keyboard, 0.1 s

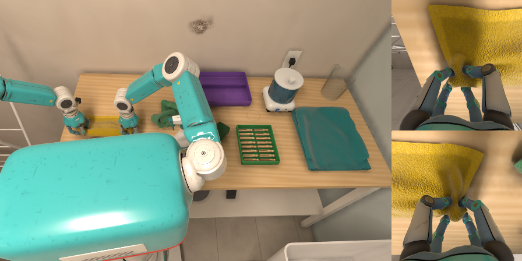R -226 967 630, -1 100 -3, 72 -2 -70, 20, tips 0 -20 121, 11 0 123, 0 14 123, -16 0 122. L -450 967 624, 1 100 -3, 70 2 72, 20, tips 0 23 120, 11 0 124, 0 -11 124, -10 0 124. Base. Camera 992, 6 83 56, 100 -7 0

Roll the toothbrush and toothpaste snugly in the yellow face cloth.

R> a1 r13 s3 k3 x15 L> d1 r12 s2 k3 x15 middle 0 1 -1
